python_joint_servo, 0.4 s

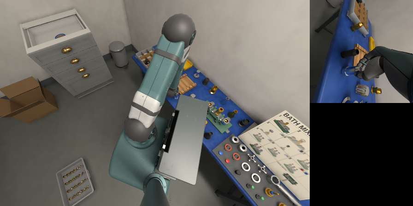R joints 101 43 138 -44 -37, -29 -416 78, -39 -12 -91, 30 -95 0, 14, tips 15 31 124, 21 60 126, 4 60 125. Torso joints 703. Base. Head -71 62. Camera -39 111 856, 15 -44 -88, -95 -33 0
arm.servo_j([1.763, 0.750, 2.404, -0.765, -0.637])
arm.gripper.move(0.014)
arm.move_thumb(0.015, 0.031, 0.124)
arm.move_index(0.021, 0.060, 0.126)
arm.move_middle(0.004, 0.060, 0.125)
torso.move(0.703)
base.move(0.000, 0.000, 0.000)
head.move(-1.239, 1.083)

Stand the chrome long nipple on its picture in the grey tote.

arm.servo_j([1.702, 0.536, 2.392, -0.541, -0.637])
arm.gripper.move(0.000)
arm.move_thumb(0.016, 0.045, 0.120)
arm.move_index(0.021, 0.052, 0.123)
arm.move_middle(0.004, 0.055, 0.124)
head.move(-1.237, 1.083)
